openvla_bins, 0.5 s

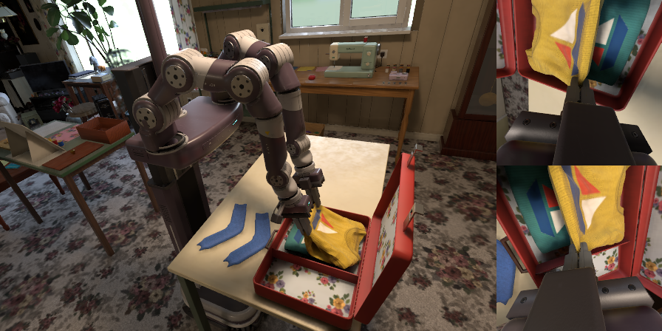R 183 203 870, 43 81 41, 80 -13 -58, 6. L 239 133 972, 33 90 28, -82 13 56, 6. Base. Camera 770, -11 -83 -54

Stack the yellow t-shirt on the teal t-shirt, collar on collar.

109 145 152 135 114 148 0 108 145 151 146 116 143 0 128 128 128
